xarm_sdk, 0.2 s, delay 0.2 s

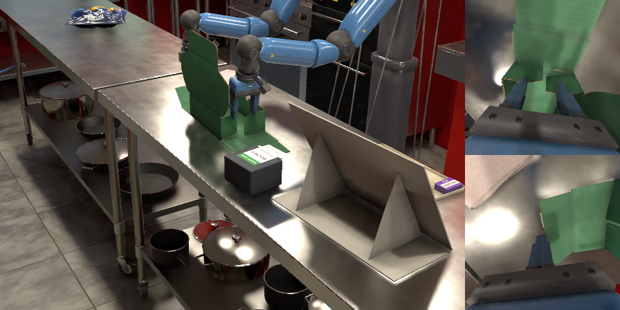R 597 -283 1029, 0 1 -100, 8 100 1, 0. L 626 112 1054, -4 -20 -98, 100 -8 -3, 58. Base. Camera 1585 1642 1801, -46 -77 -44, -86 52 0
right.set_servo_cartesian([596.9, -283.0, 1028.8, 179.7, 0.0, 175.2])
right.set_gripper_position(0)
left.set_servo_cartesian([625.6, 111.7, 1054.4, -178.4, 11.7, 85.9])
left.set_gripper_position(525)
base.move(0.0, 0.0, 0.0)

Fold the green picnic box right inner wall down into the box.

right.set_servo_cartesian([597.8, -301.3, 1014.3, 168.8, -0.2, 175.6])
left.set_servo_cartesian([625.2, 108.8, 1040.1, -178.7, 12.4, 86.3])
left.set_gripper_position(524)
base.move(0.0, 0.5, 0.1)
